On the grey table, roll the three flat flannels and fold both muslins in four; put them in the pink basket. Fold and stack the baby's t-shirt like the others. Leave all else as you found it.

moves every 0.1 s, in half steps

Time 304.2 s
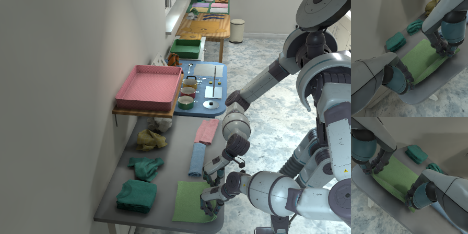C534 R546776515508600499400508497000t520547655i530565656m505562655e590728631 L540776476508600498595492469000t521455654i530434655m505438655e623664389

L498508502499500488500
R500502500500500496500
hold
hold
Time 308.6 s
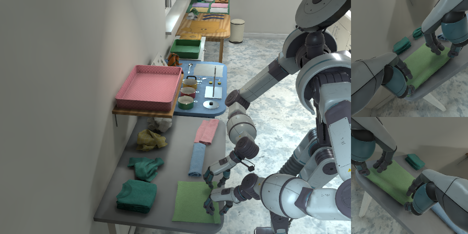C534 R549776514489599501401489489020t522538653i530578654m506579654e590728633 L546776476489599501596511476021t522462653i530421654m506421654e627660387

R508516499500496504500 L512516497
R502522500 L504522500500498502500
R498524500500500502500 L498524500
R498522500 L500522500500500502500
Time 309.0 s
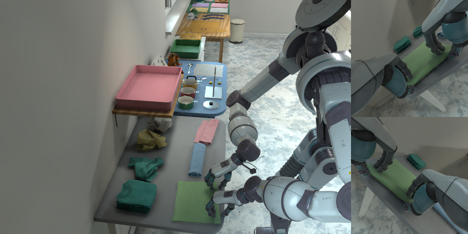C534 R550780514487599501402487488021t521537653i530579654m506579654e591729633 L548780475487599501597513478021t522463653i530421654m506421654e629664387

R498514500500500502500 L500514500
hold
hold
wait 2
Lt500500501
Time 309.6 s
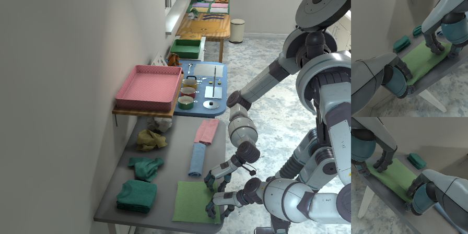C534 R550782514486599501402486488021t521537653i530579654m506579654e592730633 L548782475486599501597513478021t521462653i530421654m506421654e630665388

Rt500502500i500497500m500497500 Lt500498500i500503500m500503500
Rt500504500i500496500m500495500 Lt500496500i500504500m500504500
Ri500496500 Lt500495500i500504500m500505500
Rt500503500i500495500m500495500 Li500505500m500505500
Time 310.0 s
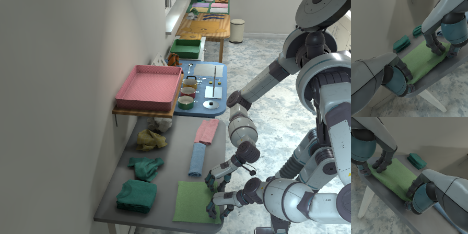C534 R550782514486599501402486488014t522541653i530575655m506575654e592730633 L548782476486599501597513478013t521459653i530425655m506426654e630665388

Rt500503500i500495500m500495500 Lt500496500i500505500m500505500
Rt500503500i500495500m500495500 Lt500496500i500505500m500505500
Rt500503500i500495500m500495500 Lt500496500i500506500m500505500
Rt500503500i500495500m500495500 Lt500496500i500506500m500505500
